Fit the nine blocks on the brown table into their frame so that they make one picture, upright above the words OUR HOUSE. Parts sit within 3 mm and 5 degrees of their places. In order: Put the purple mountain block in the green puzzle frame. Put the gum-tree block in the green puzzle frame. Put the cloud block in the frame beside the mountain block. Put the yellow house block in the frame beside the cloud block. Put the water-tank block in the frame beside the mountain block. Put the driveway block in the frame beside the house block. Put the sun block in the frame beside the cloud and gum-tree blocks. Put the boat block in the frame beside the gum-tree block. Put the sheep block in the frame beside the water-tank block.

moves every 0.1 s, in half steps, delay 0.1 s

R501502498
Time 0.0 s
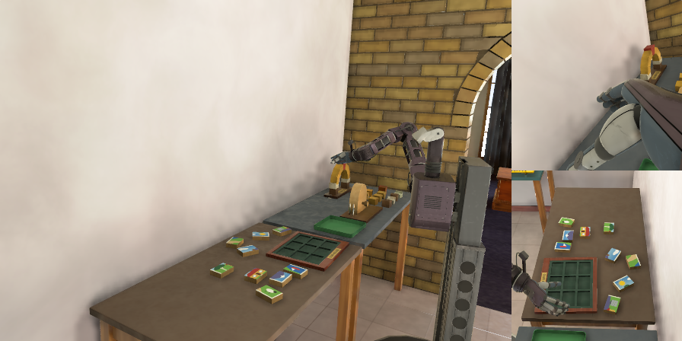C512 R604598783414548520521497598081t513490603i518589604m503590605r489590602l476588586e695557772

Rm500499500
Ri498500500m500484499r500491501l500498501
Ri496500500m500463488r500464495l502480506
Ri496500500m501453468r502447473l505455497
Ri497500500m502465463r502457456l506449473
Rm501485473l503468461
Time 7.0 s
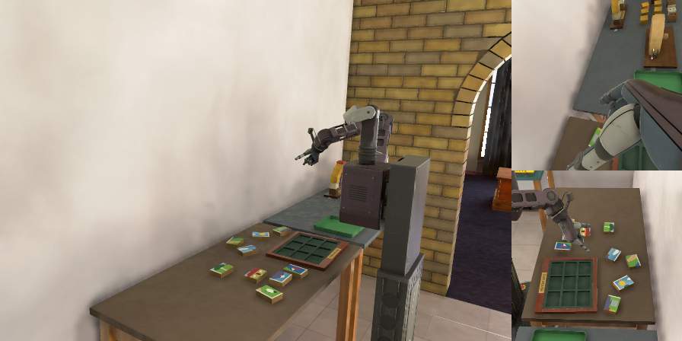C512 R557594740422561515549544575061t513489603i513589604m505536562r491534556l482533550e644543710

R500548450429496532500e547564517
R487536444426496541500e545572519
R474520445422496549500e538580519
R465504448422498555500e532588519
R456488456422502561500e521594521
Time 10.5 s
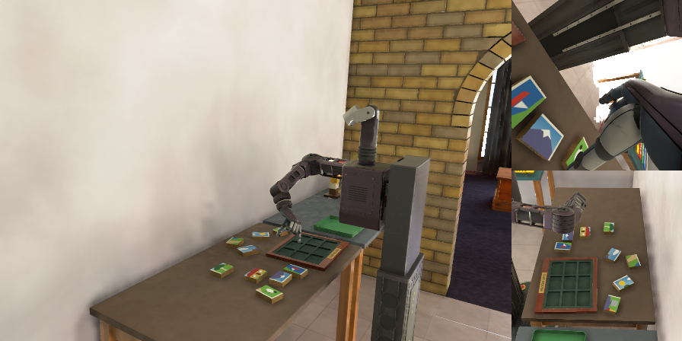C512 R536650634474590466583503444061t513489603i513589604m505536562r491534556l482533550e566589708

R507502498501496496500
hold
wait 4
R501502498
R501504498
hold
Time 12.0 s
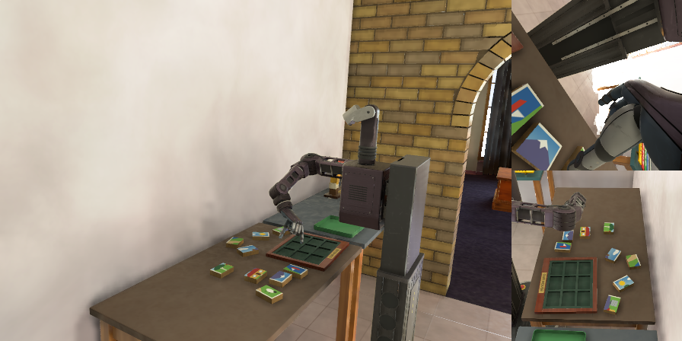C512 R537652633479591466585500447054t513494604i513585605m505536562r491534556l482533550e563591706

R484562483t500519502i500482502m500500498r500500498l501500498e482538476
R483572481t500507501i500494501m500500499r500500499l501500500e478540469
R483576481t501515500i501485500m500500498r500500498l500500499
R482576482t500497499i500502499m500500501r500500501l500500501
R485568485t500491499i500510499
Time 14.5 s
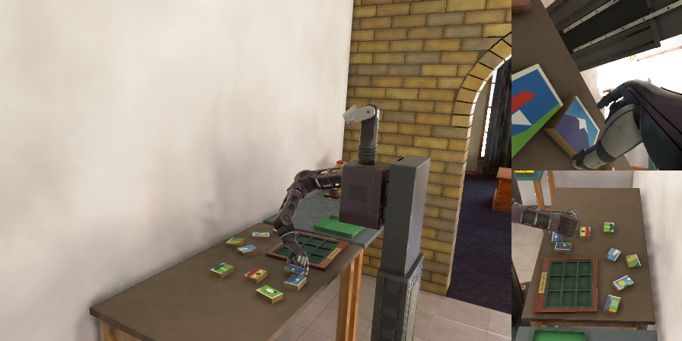C512 R543680621480592466586500449047t512499605i512580605m505537562r491534556l482533550e558607695

R503518490
R503522490
R501524490
R499524489
R498522491
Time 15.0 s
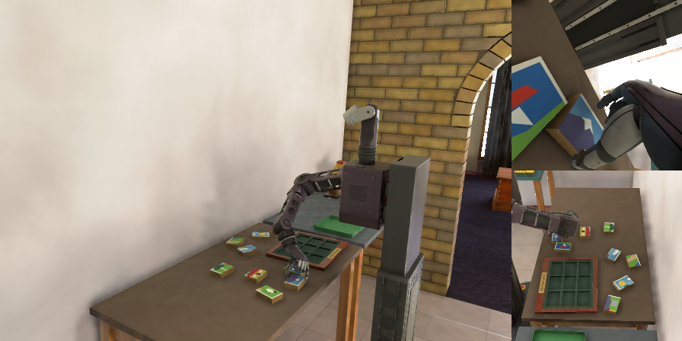C512 R543685618480592466587500450047t512499605i512580605m505537562r491534556l482533550e557611693

R498518493t500504500i500496500
R499514496
R499510496t500504500i500496500
Rt500503500i500496500
Rt500503500i500496500
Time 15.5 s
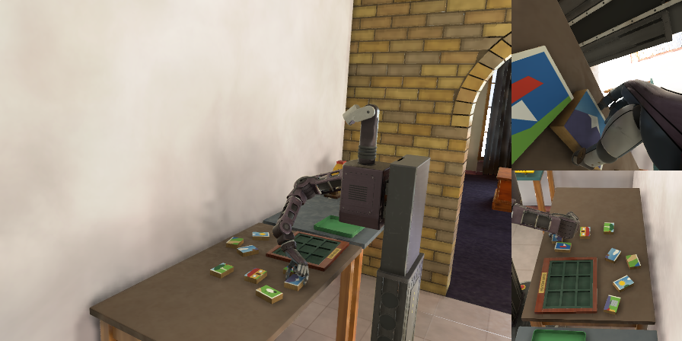C512 R543687617480592466587500450039t512504605i513574605m505537562r491534556l482533550e557614691

Rt500503500i500496500
Rt500499500i500501500
Rt500503500i500496500r500500499
Rt501508500i501491500m500500498r500500498l500500498
Rt501512500i501487500m500500497r500500497
R500500500l501500498
R500498500t500513499i500488499m500500497r500500498l501500498
R500492500r500500498
R500486500i501488499m500500497r500500498l500500498
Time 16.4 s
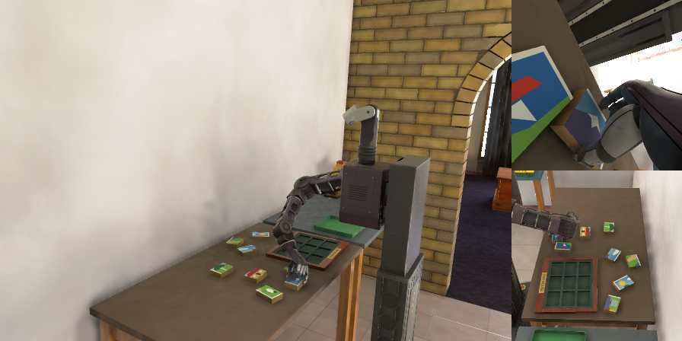C512 R543686617480592466587500450036t513505605i512571605m505537558r492534552l482533547e557613691

R500480500r500500498l500500498
R501474498e493474504
R501470502m500500498r500500498l500501498
R502466509500504500500
R504466522500512500500
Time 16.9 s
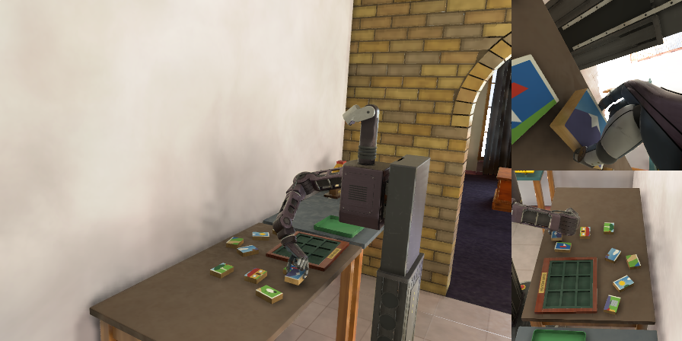C512 R543679618480592466586500449036t512505604i513571606m505537555r492533549l482534544e557607694

R507468533500518500500m500501498r500501499l500501499
R509470548500524500500
R512474560502530501500e543464560
R513480564502536499500e549458562
R513486566502538499500t501512500r500501499
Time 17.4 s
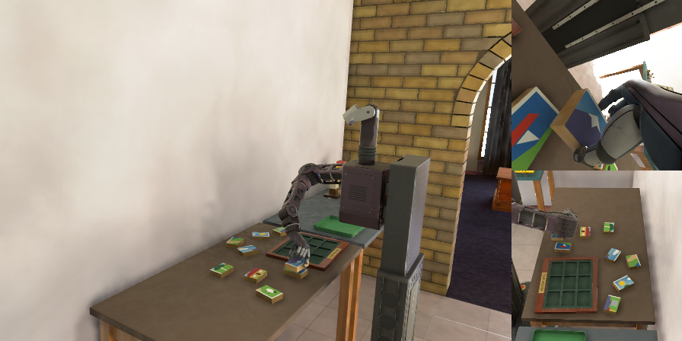C512 R545672631473592472573501431037t512505604i513571606m505538553r492534548l482535543e566598707

R513490566502540499500
R513492564502540501500
R513494564502540499500
R512494562502540499500
R510494559502540499500e572494539
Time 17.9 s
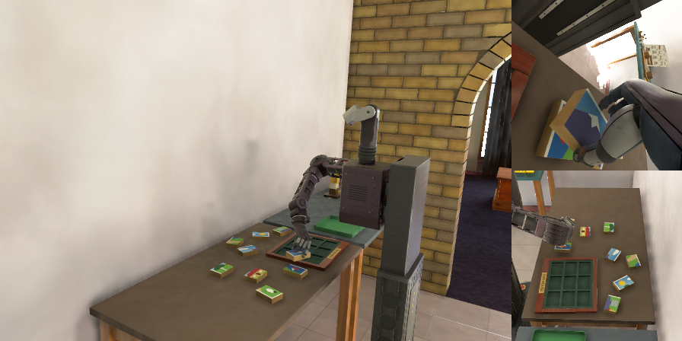C512 R548670647466593485545502411037t513505605i513571606m505538553r492535547l482535543e581592719

R511496557502540499500e584508540
R511498557501540498500e586514535
R510498555502540499500e574504525
R508498552502538499500e569502520
R508498552502540499500e572506516
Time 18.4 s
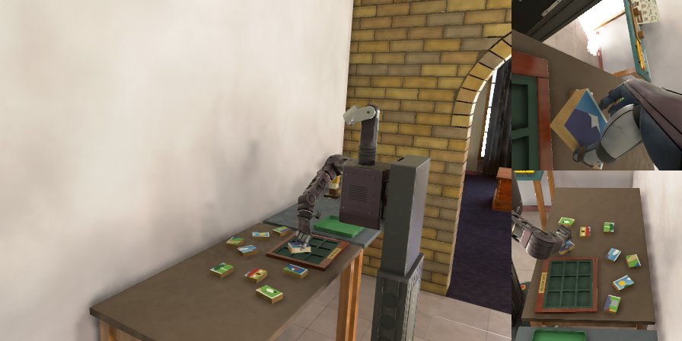C512 R550668662464593499511503401037t513505605i513571606m505538553r492535547l482535543e601593727

R509500550501540498500
R509500550502540499500
R507500548502540499500
R507500548501540498500
R507500548501542498500
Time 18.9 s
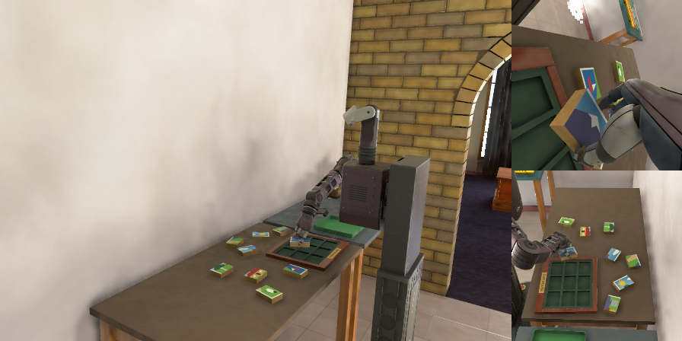C512 R553668675467594511477504403037t513505605i513571606m505538553r492535547l482535543e616594729

R508502546501540498500
R506502545502540499500
R506504545501540498500
R506502543501540498500
R505502543501540498500
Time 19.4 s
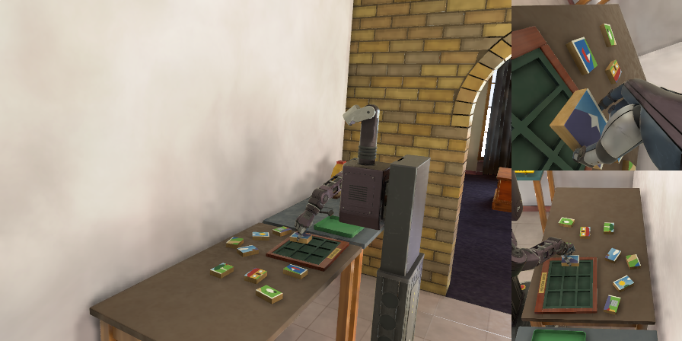C512 R555668688475594522445504417037t513505605i513571606m505538553r492535547l482535543e629596728

R505504543501540498500
R505504543501540498500
R505504541501540498500
R505504541501540498500
R505506541501540498500
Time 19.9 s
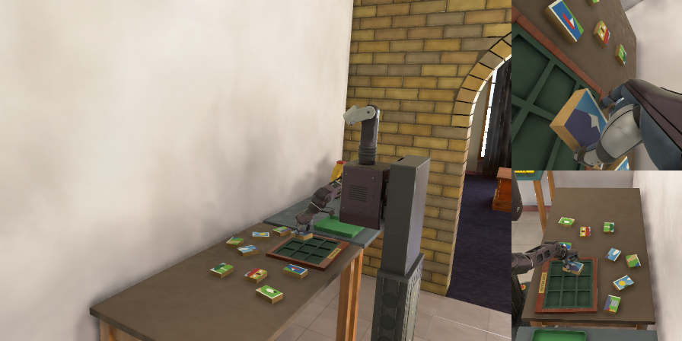C512 R557669699485595529420506441037t513505605i513571606m505538553r492535547l482535543e635598727

R505506541501542498500
R504506538501540498500
R504504538499540498500
R503506540498540499500
R503506540500540500500
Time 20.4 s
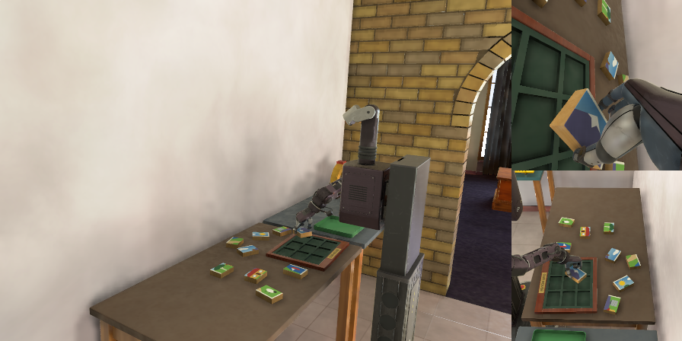C512 R558670709498595531404507472037t513505605i513571606m505538553r492535547l482535543e638599726

R504506538501540498500
R504506537499540498500
R504508538499542498500
R504508538500540500500
R504506538500540500500
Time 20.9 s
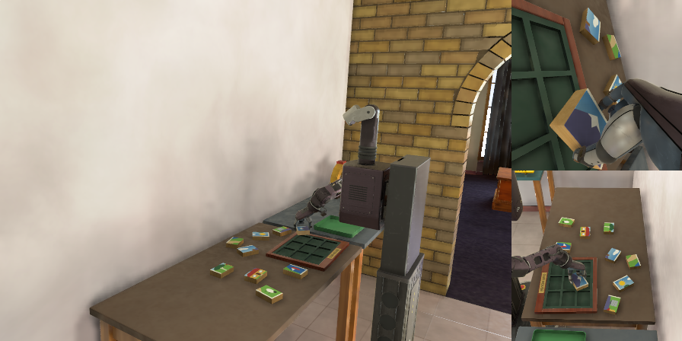C512 R560671720510595529401508507037t513505605i513571606m505538553r492535547l482535543e637601726

R504508537498540499500e489498503
R504508537499540498500
R503510534499536498500
R504512530500534500500
R503516526500530500500
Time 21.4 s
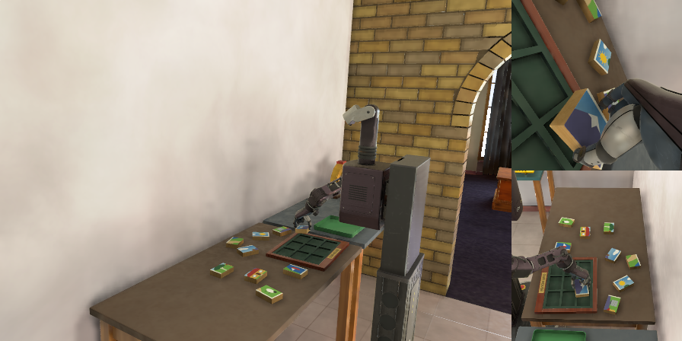C512 R562673729519596523408509539037t513505605i513571606m505538553r492535547l482535543e634601726

R503516519500522500500
R501516513500514500500
R500514506500508500500
R500510500
hold
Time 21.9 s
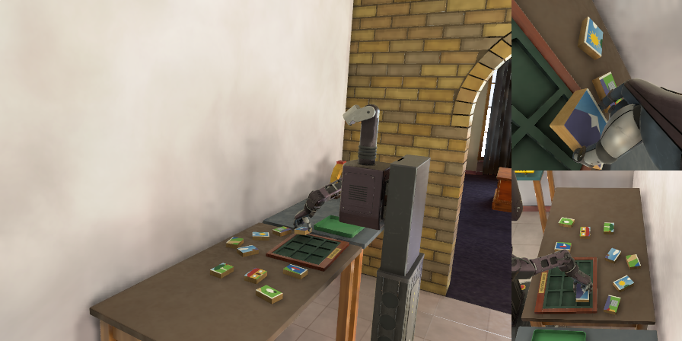C512 R562677732521596520414509550037t513505605i513571606m505538553r492535547l482535543e632603726

hold
R499502498
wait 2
R500508500
R500514500
R498520499
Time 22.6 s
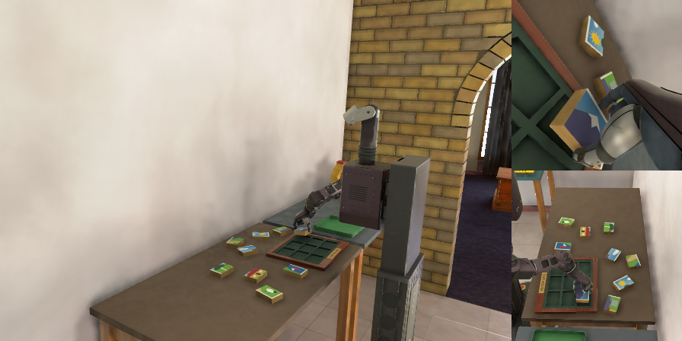C512 R562678732521596520414509550037t513505605i513571606m505538553r492535547l482535543e632604726

R498522499
R498520499
R500516500499500502500
R498512499
R496508499
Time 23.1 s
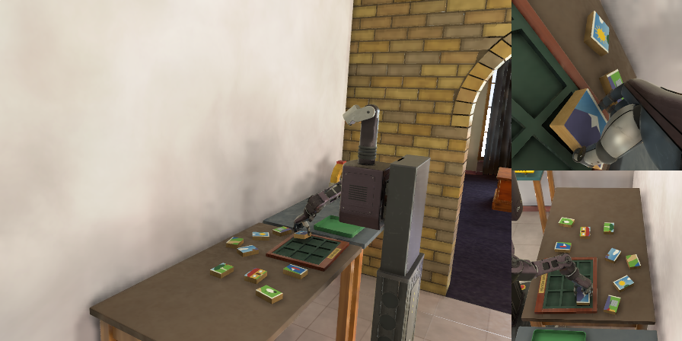C512 R562682732521596519414509550037t513505605i513571606m505538553r492535547l482535543e631606726

R496506499503500505500
R501508498506500508500
R504508499507502510500
R504508499506502508500
R502508499510500503500
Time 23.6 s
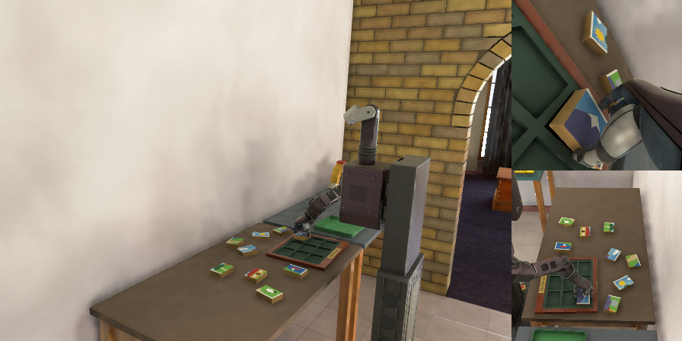C512 R562684732516596523414502551037t513505605i513571605m505538553r492535547l482535543e632607726

R499510496514500496500
R498510493515500492500
R498510493515500492500
hold
Rt499513499r500501499
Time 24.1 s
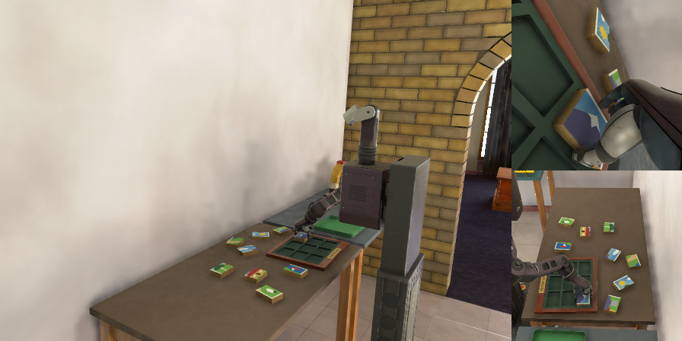C512 R562686732519592533414500551037t513505605i513571605m505538553r492535547l482535543e629610725

hold
hold
R499500498t500506500i500494500
Rt501500500i500499500r500499500
Rt500498500i500502500
Rt500496500i500504500
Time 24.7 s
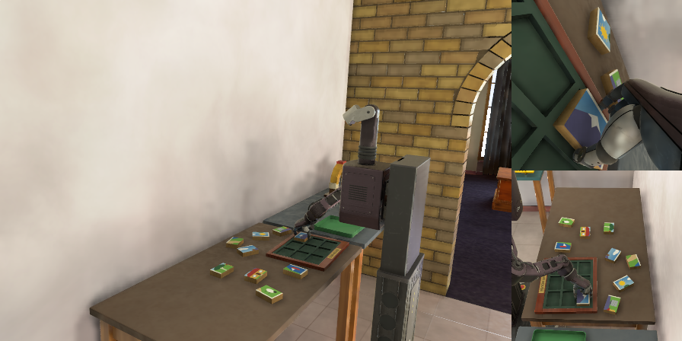C512 R562686732520592533414500551039t513504604i513572605m505538553r492535547l482535543e629610725

hold
R501500498t500499500i500503500m500500501r500500501l500500501
R501498498m500499504r500499503l500498502
R501496498m500498506r500499506l500499502
R499492496i500501500m500499506l501499504
R497488495m500500505r500499503l500500503
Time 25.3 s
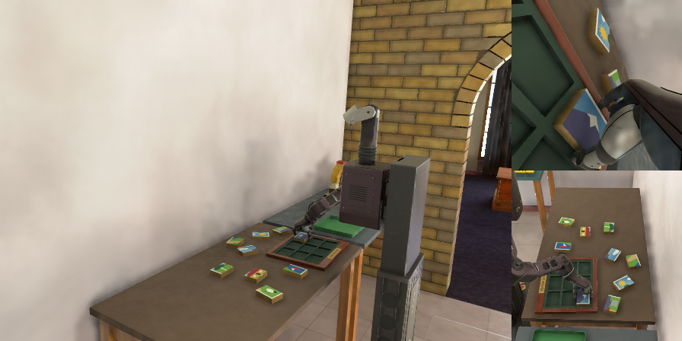C512 R562685732519592533414500550042t513501604i513577606m505536558r492534551l482534545e629610725

R496482493r500500502
R494476492m500501502r500500502l500500501
R489472487r500500502l501499502
R481468478m500500501l501499502
R469468464498500501500l500500501e470494504
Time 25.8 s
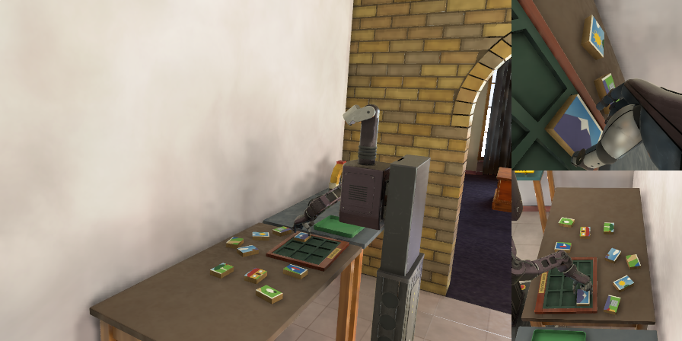C512 R560679729519592533414500551043t513502604i513577606m505537562r492534555l482533549e629608726

R455468452496502501500t500497500i500503500l500500501
R442470442495502503500
R432476433493502504500e420506498
R425482427490502506500e394478499
R422484424490502506500e378452497
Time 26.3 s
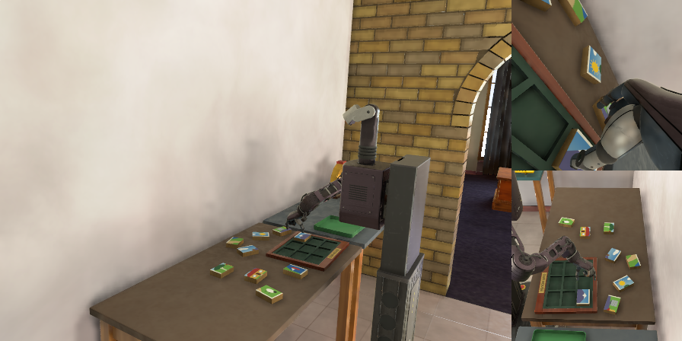C512 R547672716517594529414500552047t513499604i513580606m505537562r492533555l482533550e611608726

R424488424490502507500e383456486
R424490424488502507500e394466476
R422494422485502508500e399474467
R420496423485502510500e410484464
R424500424483502510500e429504463
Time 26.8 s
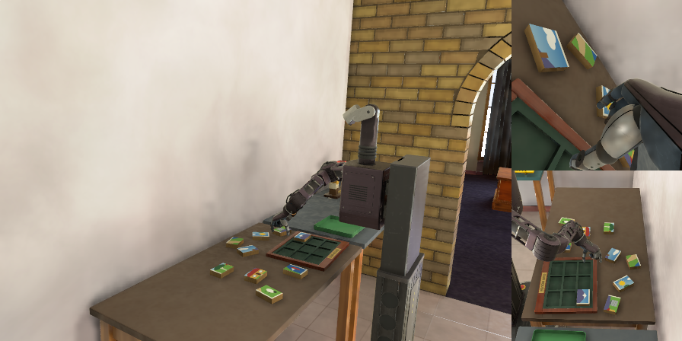C512 R529669699512597520415500553048t513498604i513580606m505537562r492533555l482533550e589600722

R422502424482502512500e437518459
R422504422482502512500e440522456
R424508424480502513500e446524456
R424510424479502515500e452526455
R424512424477502514500e455530452
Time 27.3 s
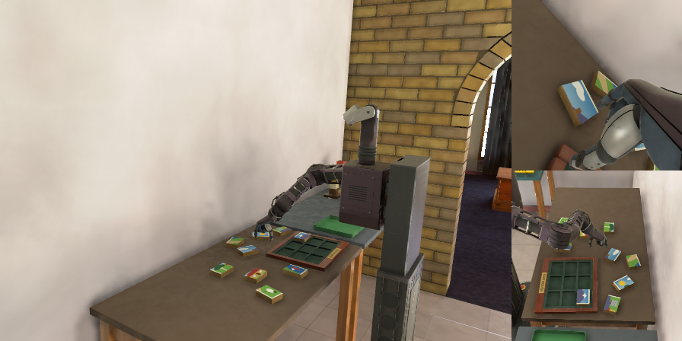C512 R510669680504600505416501555048t513498604i513580606m505537562r492533555l482533550e572603712

R424514424477502516500e458532449
R425518427477502516500e465536448
R427522427476502518500e468538445
R427524427476502518500e472538444
R430524430476502520500e475538443
